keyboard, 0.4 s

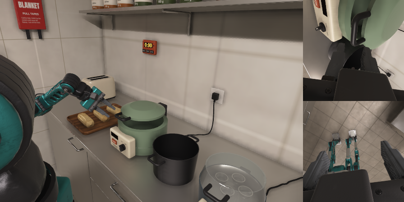R -97 254 93, 0 100 0, -4 0 -100, 94. L -183 370 797, 63 71 32, 59 -70 41, 32. Camera 628, 1 37 93, 100 -2 0

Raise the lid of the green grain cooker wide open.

L> f6 w10 k2 q5 l2
